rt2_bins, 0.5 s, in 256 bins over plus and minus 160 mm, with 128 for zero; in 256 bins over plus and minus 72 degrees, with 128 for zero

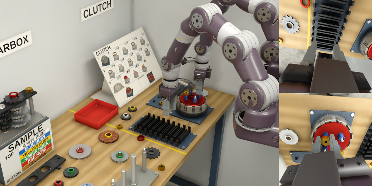R 368 -234 116, 0 0 -100, -10 100 0, 23. L 427 14 135, -1 0 -100, -14 -99 0, 45. Base. Camera -35 1343 1019, 36 -79 -50, -91 -41 0

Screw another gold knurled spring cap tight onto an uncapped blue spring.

0 128 128 128 128 128 130 151 128 128 128 128 128 128 133 128 128 128
